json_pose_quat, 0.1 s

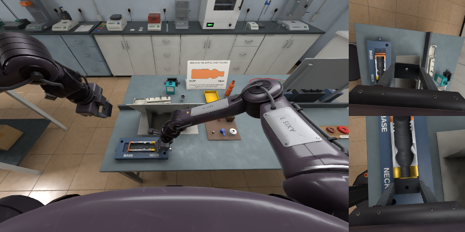R 398 93 57, -1 39 -92, 100 2 0, 56. L 453 303 333, 34 5 -94, 94 0 34, 56. Base. Head 0 53. Camera 130 3 720, 59 0 -80, 0 -100 0
{"right": {"position": [0.398, 0.093, 0.057], "rotation": [0.141, -0.687, -0.699, -0.139], "gripper": 0.056}, "left": {"position": [0.453, 0.303, 0.333], "rotation": [0.106, 0.693, 0.699, 0.140], "gripper": 0.056}, "base": [0.000, 0.000, 0.000], "head": [-0.001, 0.930]}

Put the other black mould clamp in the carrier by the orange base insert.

{"right": {"position": [0.398, 0.093, 0.056], "rotation": [0.140, -0.687, -0.699, -0.140], "gripper": 0.070}, "left": {"position": [0.454, 0.303, 0.334], "rotation": [0.106, 0.693, 0.699, 0.141], "gripper": 0.046}, "head": [-0.003, 0.930]}
